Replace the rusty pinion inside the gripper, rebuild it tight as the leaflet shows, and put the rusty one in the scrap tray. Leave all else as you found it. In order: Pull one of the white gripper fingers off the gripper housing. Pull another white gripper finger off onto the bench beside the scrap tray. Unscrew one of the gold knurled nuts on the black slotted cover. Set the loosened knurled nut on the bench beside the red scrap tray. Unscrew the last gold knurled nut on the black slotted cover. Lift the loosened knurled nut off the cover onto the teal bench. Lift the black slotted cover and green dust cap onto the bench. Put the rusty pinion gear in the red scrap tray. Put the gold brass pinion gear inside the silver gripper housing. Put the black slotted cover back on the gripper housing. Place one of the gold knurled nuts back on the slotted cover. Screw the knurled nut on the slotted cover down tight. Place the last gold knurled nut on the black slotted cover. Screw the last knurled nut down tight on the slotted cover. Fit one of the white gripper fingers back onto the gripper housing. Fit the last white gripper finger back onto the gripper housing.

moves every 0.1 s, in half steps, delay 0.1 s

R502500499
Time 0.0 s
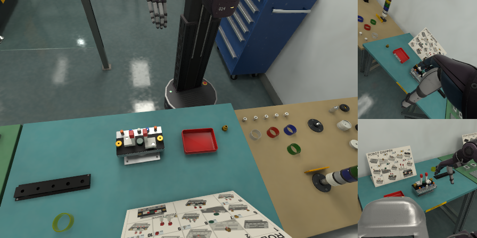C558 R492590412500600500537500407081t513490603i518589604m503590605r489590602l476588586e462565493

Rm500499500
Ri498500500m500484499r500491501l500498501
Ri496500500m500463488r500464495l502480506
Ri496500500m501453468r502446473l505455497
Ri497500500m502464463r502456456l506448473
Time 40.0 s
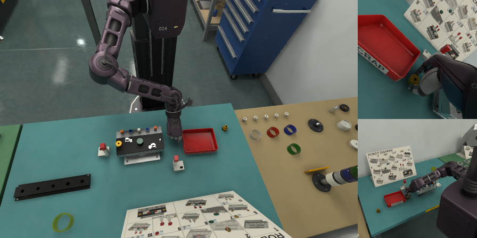C558 R516681337500600500518500402015t512521604i514558605m505538553r491535547l482535543e448612365

R501474502
R498450501
R493424498m500499502r500500501l500500501e483454493
R475412494i499500500m500499505r500498503e470430493
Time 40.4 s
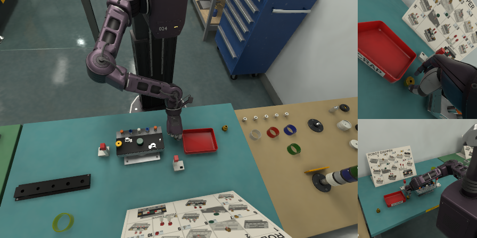C558 R516672337501600500518500402015t513521604i514558605m505538553r491535548l482535543e446607364

R449412486t500499500r500499505l500499504e444426502
R423428477m500500505r500499503l500499503e425444515
R402452472m500500502r500500502e406460527
R392476467m500500502r500500502l501499503
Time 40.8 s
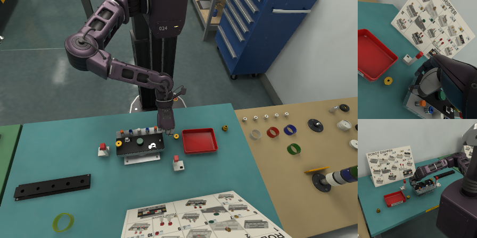C558 R502658332501600500518500402015t512520604i513559606m505537559r491534552l481534547e432595367

R389488466m500500502
R389492466r500500502
R389494466m500500502r500500502l500500502
R387496464m500500502l500500501
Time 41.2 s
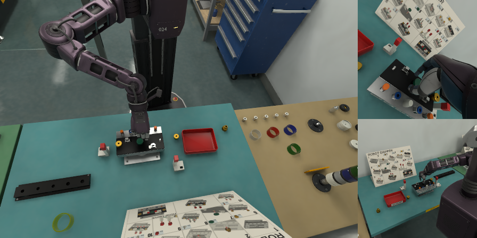C558 R479656325501600501518500402015t512520604i513559606m505537561r491534554l482533549e415594376

R387498464
R399506469
R416518476
R444526483
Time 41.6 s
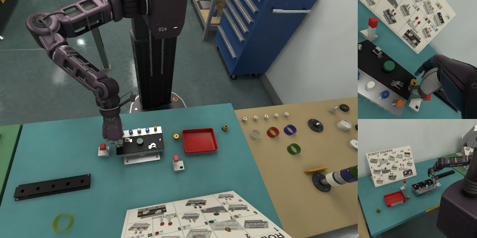C558 R458657319501600501518500402015t512520604i513559606m505536562r491534555l482533550e405595385

R474532492
R493526498
hold
R501502502498500501500
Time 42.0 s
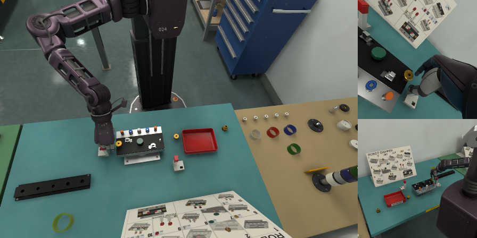C558 R455662318500600501518500402015t512520604i513558606m505536562r491534555l482533550e404596385

hold
hold
R501500515e494492506
R505500526
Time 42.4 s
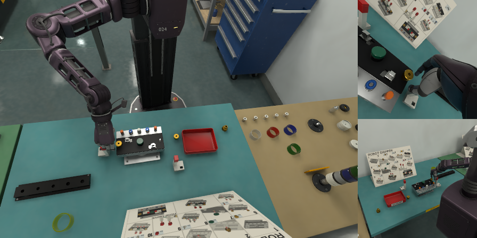C558 R454662318500600500518500402015t512520604i513558606m505536562r491534555l482533550e404596386

R533498529
R561500519
R563500487
R540500461i502490499
